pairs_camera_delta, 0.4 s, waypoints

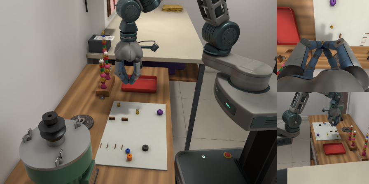R -37 -52 860, -1 85 53, -76 33 -55, 11, tips 0 -16 157, 15 0 157, 0 15 157, -15 0 158. Base. Camera 555, 1 -85 -53

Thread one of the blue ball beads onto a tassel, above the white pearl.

position x=-66 y=-113 z=+67 rotation rx=+0.2 ry=+0.0 rz=+0.1 grip=-11 thumb thumb_x=+0 thumb_y=+2 thumb_z=-1 index index_x=-4 index_y=+0 index_z=-2 middle middle_x=+0 middle_y=-3 middle_z=-1 ring ring_x=+4 ring_y=+0 ring_z=-2 | base forward=+0 left=+0 turn_left=+0.0
